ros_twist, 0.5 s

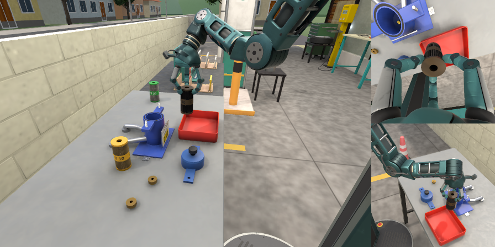R 504 -35 198, 0 1 -100, -30 -96 -1, 43, tips 0 -30 152, 27 15 152, -25 14 152. Base. Camera 25 518 461, 57 -65 -49, -75 -66 1

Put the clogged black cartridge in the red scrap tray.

twist: {linear: {x: -0.041, y: -0.101, z: -0.076}, angular: {x: 0.02, y: -0.01, z: -0.18}}
gripper: {position: 0.028}
thumb: {thumb_x: 0.000, thumb_y: 0.000, thumb_z: 0.000}
index: {index_x: 0.000, index_y: 0.000, index_z: 0.000}
middle: {middle_x: 0.000, middle_y: 0.000, middle_z: 0.000}
cmd_vel: {linear: {x: 0.000, y: 0.000}, angular: {z: 0.000}}
